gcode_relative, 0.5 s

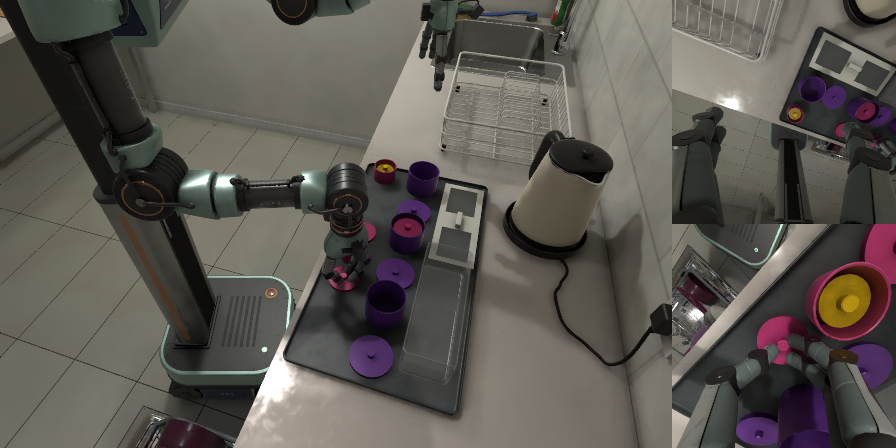R 420 -290 30, 0 0 -100, 85 53 0, 7, tips 0 -14 146, 12 12 147, -12 9 147. L 618 88 291, 0 0 -100, 0 -100 0, 126, tips 0 75 145, 12 -74 147, -12 -74 147. Base. Camera 401 -802 726, 0 69 -73, 100 0 0

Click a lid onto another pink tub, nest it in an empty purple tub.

T1 G91 G1 X0.2 Y0.2 Z3.8 A0.0 B0.0 C0.0 S0.0
T1 M100 (thumb) 0.0 8.4 -2.6
T1 M100 (index) 0.0 -5.8 -1.4
T1 M100 (middle) 0.0 -3.1 -2.1
